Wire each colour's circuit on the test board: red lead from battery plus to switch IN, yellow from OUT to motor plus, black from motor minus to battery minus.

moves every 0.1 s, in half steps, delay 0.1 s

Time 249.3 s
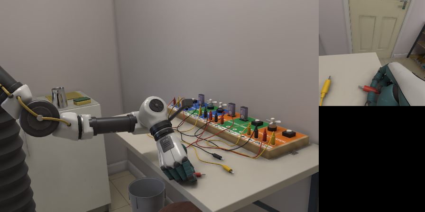C516 R521599418549587499498500400000t518535605i519556607m507543570r490540562l479539556e420553426

R500462500486486508500t500502500i500498500m500500497r500500497l500500498
R505438505478478510500m500500497l500500498
R508424510475476512500r500501498l500501498
R511416516475476512500m500501498l500501499
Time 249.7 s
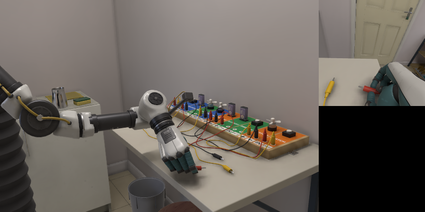C516 R522590419544590494510489401001t518534606i518557608m507543567r490540560l479540554e420553426

R515408519475476512500r500502499
R511424516480480510500
R504456509489488506500m500500501
R499484504496496501500r499500501
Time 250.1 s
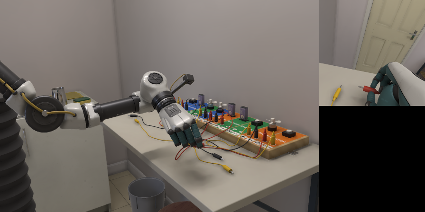C516 R524577421539591488524477406001t518534606i518557608m507544566r490542559l479540553e423551428

R498496500
hold
hold
B504500499
